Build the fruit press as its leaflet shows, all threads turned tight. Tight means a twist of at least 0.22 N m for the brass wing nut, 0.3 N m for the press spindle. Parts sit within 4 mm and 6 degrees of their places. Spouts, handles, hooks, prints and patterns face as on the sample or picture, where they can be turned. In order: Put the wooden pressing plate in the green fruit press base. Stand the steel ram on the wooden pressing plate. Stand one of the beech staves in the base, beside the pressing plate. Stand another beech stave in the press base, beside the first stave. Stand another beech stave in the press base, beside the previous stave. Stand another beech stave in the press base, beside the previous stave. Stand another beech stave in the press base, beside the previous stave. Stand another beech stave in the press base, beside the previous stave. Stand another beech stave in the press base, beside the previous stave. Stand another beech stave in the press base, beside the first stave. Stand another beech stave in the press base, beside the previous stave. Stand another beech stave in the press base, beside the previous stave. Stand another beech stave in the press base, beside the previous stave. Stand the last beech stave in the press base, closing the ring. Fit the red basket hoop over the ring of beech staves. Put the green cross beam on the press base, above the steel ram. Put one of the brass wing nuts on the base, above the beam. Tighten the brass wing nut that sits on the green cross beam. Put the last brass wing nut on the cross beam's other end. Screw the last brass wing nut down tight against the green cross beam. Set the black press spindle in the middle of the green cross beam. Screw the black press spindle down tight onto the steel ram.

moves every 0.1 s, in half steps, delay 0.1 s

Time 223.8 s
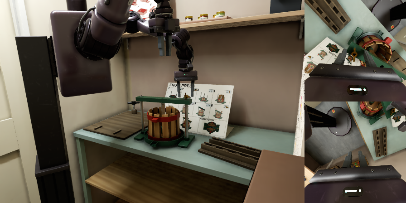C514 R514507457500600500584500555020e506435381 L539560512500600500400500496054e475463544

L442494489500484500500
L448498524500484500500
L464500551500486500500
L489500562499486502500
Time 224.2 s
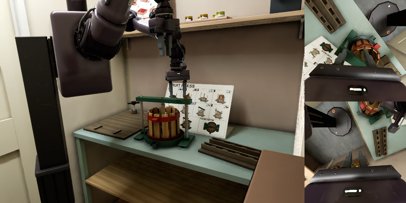C514 R514507457500600501584500555020e505435381 L529559512501600500401501485055e469462552

L513500559499484502500
L539500533500484500500
L552500501500484500500
L550500466503486499500
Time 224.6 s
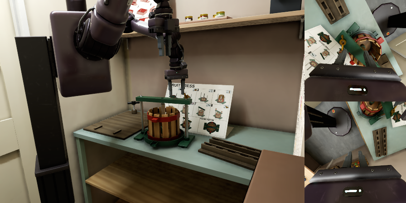C514 R513507457500600500584500555020e506435381 L533559522500600499404500473054e471464551

L536498442503486499500
L510498431500486500500e526506460
L483498434498486499500e511498479
L457498461499486497500e495500509
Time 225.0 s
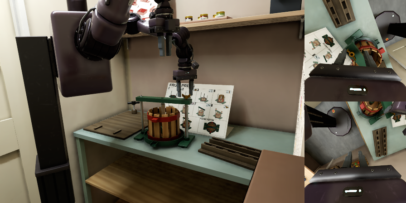C514 R514507457500600500584500555020e506435381 L539559510499600500407500463054e476465543

L443500492498484499500e482502533
L445500527500484500500
L458500552500486500500
L486500560500486500500
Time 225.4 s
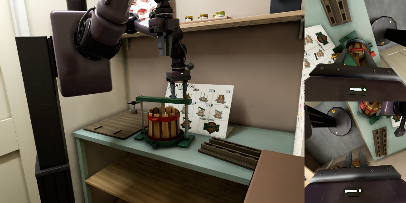C514 R514507457500600501584500555020e506435381 L529559510501600500412501452054e470465552

L514500553499484502500
L539500528499484502500
L555500500502486501500
L556498469503486499500
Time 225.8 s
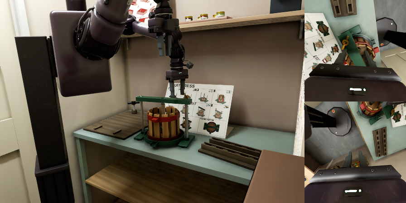C514 R514507457500600500584500555020e506435381 L534559519500600499418499443054e473467550

L544498444501484498500
L515498435499486497500
L485498440498486499500
L458498464500486500500e496494503
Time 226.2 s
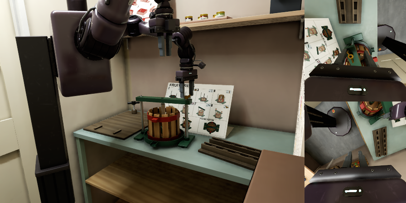C514 R514507457500600500584500555020e506435381 L541560508500600500425500434055e478469542

L442498494500486500500e479476523
L441498525498484499500e468480542
L455500551500484500500e468494546
L482500559500486500500e478502532
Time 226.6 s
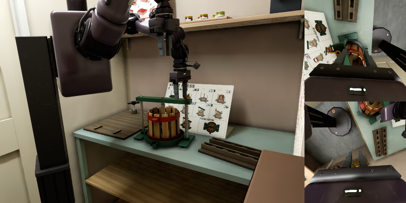C514 R514507457500600501584500555020e506435381 L531559508500600500433500425054e472465550

L515500551500486500500e495504509
L546500529500484500500
L560500503502484501500
L559498471500486500500
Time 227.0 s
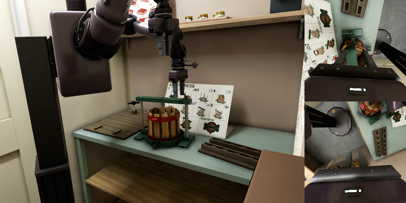C514 R514507457500600500584500555020e506435381 L536560517500600500442500418054e474467548

L546498448500486500500
L516498441501486498500
L484500446501486498500
L456498467498486499500e492492511
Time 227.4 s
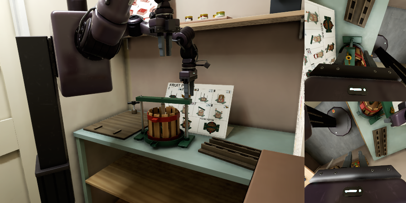C514 R514507457500600500584500555020e506435381 L544560506500600501452501412055e480469539

L438498494498484499500e477478531
L438500526500484500500e469482545
L452500547500486500500e471494546
L487498554500486500500
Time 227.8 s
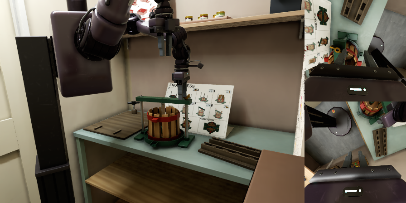C514 R514507457500600501584500555020e505435381 L533560506500600500462500408054e473466548

L518500551500484500500
L547500530500484500500
L565500506500484500500
L563498475500486500500
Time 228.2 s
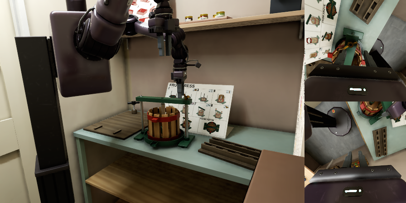C514 R514507457500600500584500555020e506435381 L539560515500600500473500404054e476468546

L547498455500486500500
L513498446500486500500
L480498448501486498500
L452498467501486498500e490488515
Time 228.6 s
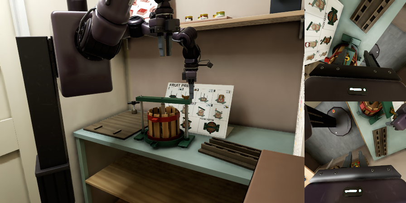C514 R514507457500600500584500555020e505435381 L546560506500600500484500401055e481471537

L436498493498484499500e477476533
L438498521498484499500e471480546
L455500542500486500500
L489500551499486502500
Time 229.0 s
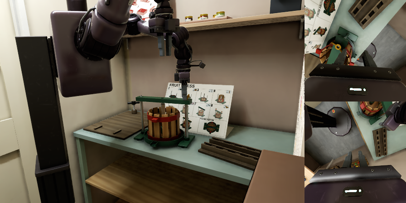C514 R514507457500600501584500555020e506435381 L535560506501600500495500400054e475466547

L523500551499484502500
L551500536502484501500
L566500513502486501500
L561500483501486498500
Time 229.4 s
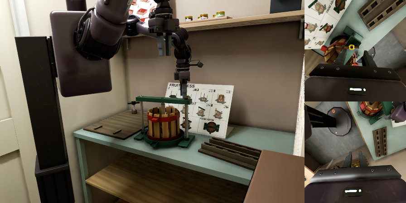C514 R514507457500600500584500555020e506435381 L542560515500600500507500400054e478469543

L544498460499486497500
L511498449501486498500
L480498448500486500500e506502485
L453498465498484499500e489492521
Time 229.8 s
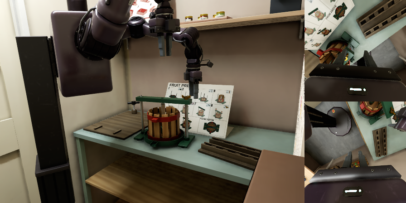C514 R514507457500600500584500555020e506435380 L549560507500600501518501402054e482471535

L440496493498486499500e479490543
L457482520500492500500e480490537
L484470542500496500483
L500486559
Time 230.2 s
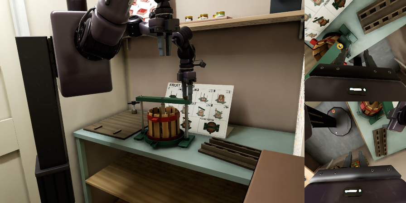C514 R514507457500600501584500555020e506435381 L540558506500600500526500403054e477468543

L504514564
L502532542
L499536515
L496522500
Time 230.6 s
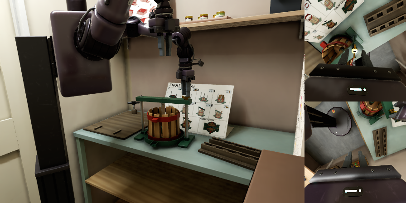C514 R514507457500600500584500555020e506435381 L541562517500600500526500403037e476471547

hold
hold
L497498501500500500463
hold
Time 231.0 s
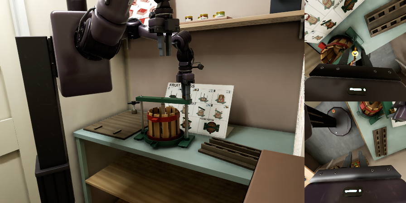C514 R514507457500600501584500555020e506435380 L541563516500600500526500403037e477472547

hold
hold
hold
hold
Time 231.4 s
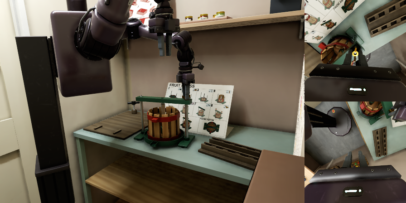C514 R514507457500600500584500555020e506435381 L541564517500600500526500403018e477472547

hold
hold
L496498500500540500500
L496498500500582500500e500478487
L496498498500596500500
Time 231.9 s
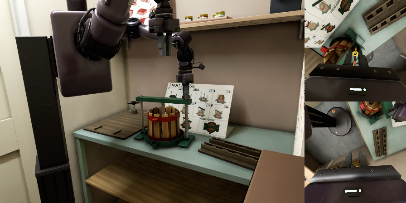C514 R514507457500600500584500555020e506435381 L541564517500600500496500400018e476470546

L496498498500596500500
L496498498500596500500e501476482
L496498498500596500500
L496498498500596500500
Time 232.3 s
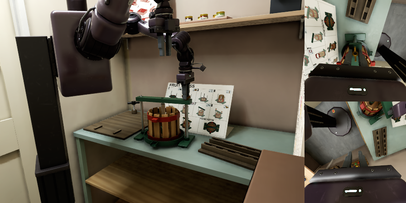C514 R514507457500600500584500555020e506435381 L541564517500600500431500428018e476464543

L496498498500590500500
L496498498500558500500
hold
hold
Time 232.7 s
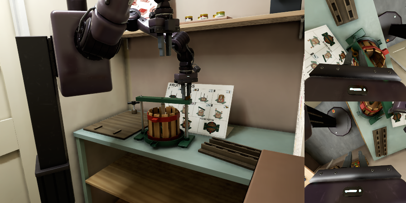C514 R514507457500600500584500555020e506435380 L542564517500600501407500463018e476462541

hold
L494498499498530499500e502506501
L494498499498554499500
L494498499500540500500e503504499
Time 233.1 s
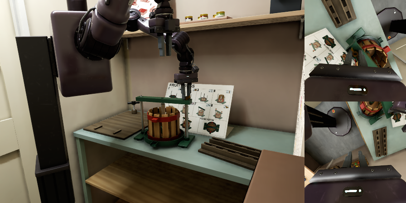C514 R514507457500600500584500555020e506435380 L542564517500600500402500480018e476461541

L494498499500518500500
hold
hold
L494498499500506500512
hold
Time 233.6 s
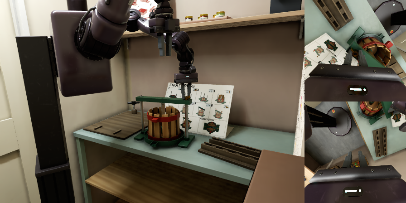C514 R514507457500600500584500555020e506435380 L542564517500600500401500486018e476462541

hold
hold
hold
hold
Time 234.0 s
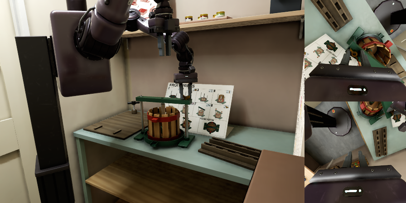C514 R514507457500600501584500555020e506435380 L541563516500600500401500488030e476462541

hold
hold
L497498501
L496498503
hold
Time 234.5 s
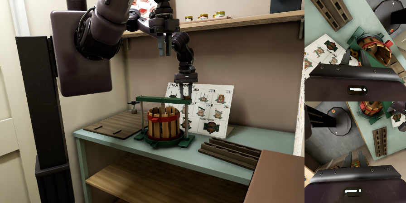C514 R514507457500600500584500555020e506435381 L541564517500600500401500488030e476462541

hold
hold
L497468501
L495438502500498500527
L483422511500488500500
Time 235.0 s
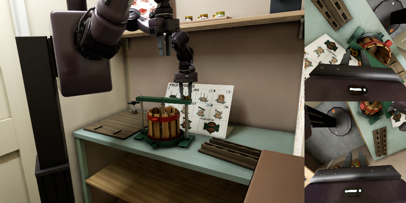C514 R514507457500600500584500555020e506435381 L542559517500600500401500488030e474458541

L470424522500480500500
L452444542498472499500
L438470555498466499500e446482555
L434492564498464499500e443492560
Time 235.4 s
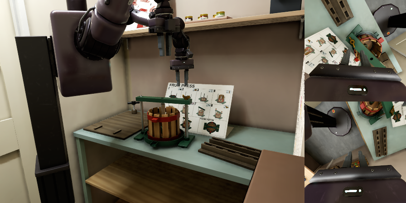C514 R514507457500600501584500555020e506435381 L534545523501600500404501471030e463452551

L434506564496464500500e443506564
L435516565496464500500e440516565
L438522564496464498500e438520560
L441524563496464498500e438524555
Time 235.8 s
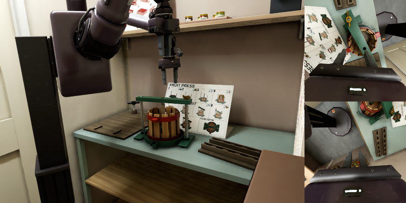C514 R514507457500600500584500555020e506435381 L520548538502600497416500446057e449454565

L443528564495464497500
L447532565496466495500e438546551
L451534566497466496500e440548545
L454538568497464496500e442546537
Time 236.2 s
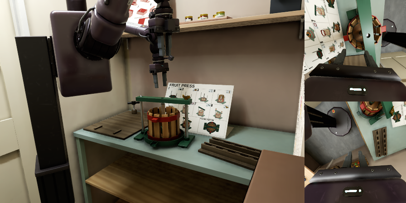C514 R514507457500600500584500555020e506435381 L508554552506600495434500425057e434463577

L459538569497464496500e442552532
L464540571497464496500
L469540574498464495500
L476542574498464495500e460544515
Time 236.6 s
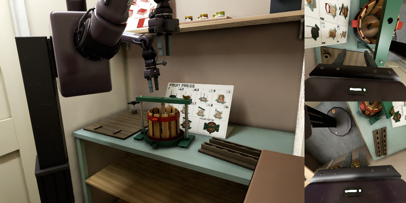C514 R514507457500600500584500555020e506435381 L500563568511599495457500410057e421473583

L479546573500466496500e469540511
L485546574500466496500e486532506
L494546574500464496500e493532505
L500548575500464496500e497534505
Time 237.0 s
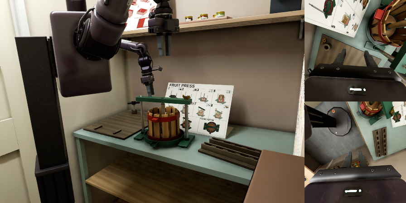C514 R513507458500600500584500555020e506435381 L496574585515599497482500402057e415481584

L503550574501464494500e512528502
L511550572501464494500
L515552569501464494500
L520552568501464494500
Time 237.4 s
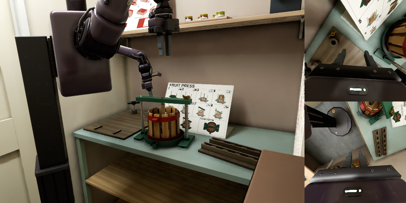C514 R513507458500600500584500555020e506435381 L498585602519598502510500400057e419487585

L526552566501466494500
L530554562503466495500
L531556560503464495500
L529556559503464495500
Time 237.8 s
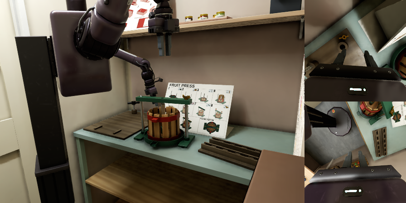C514 R514507458500600500584500555020e506435381 L504598617521597508536500407057e431495583

L526556557503466495500
L517550548504470497500
L506538535504478497500
L500518516501488498500
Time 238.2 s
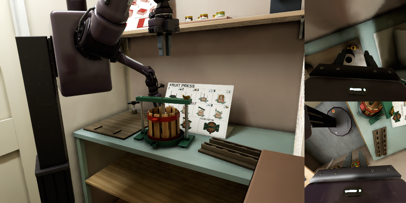C514 R514507458500600500584500555020e506435380 L508610630521597514557500418057e442506578

L498502504
hold
hold
hold
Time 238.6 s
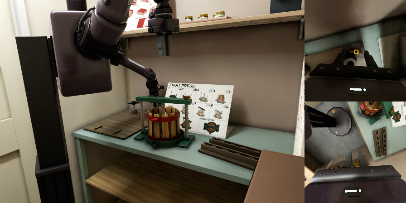C514 R513507457500600500584500555020e506435380 L508612631521597515560499420057e444507577

hold
L500496496
L500496491
hold
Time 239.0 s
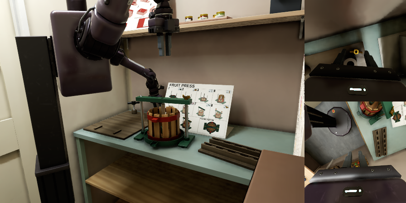C514 R514507458500600500584500555020e506435381 L508612631521597515560500420057e444507577

hold
hold
L499512493
L501528489
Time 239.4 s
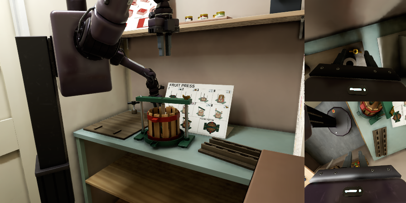C514 R513507457500600500584500555020e506435381 L509612631521597515560500420057e444507577

L500532491
L500524496
hold
L496500495
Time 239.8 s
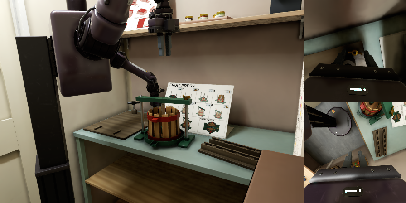C514 R514507458500600500584500555020e506435381 L509619630521597515560500420057e447512574

L497496496
L497496496500500500460
L497498496500500500460
L497498496502500501460
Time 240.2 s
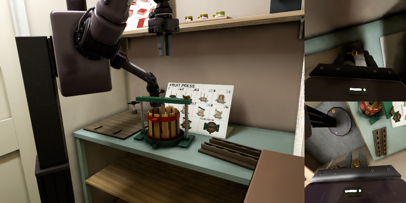C514 R513507457500600500584500555020e506435381 L509619630521597515560500420057e447512574

hold
L498496495501500498460
L497496496501500498490
L497496496500500500490
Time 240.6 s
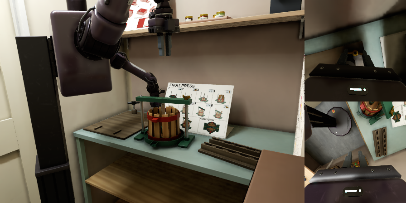C514 R514507457500600500584500555020e506435381 L509619630521596516560500420044e446512574

L497496496500500500490
L497496496
hold
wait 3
L495464493500504500500
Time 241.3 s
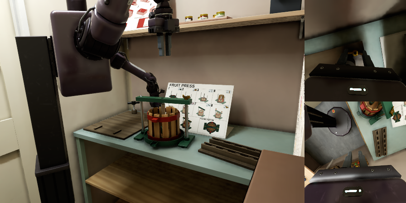C514 R514507457500600500584500555020e506435381 L509619630521597516560500420044e446512574

L492434485500510500500e465444531
L486424472500520500500e452434533
L480430457500530500500e446440528
L475436446500536500500
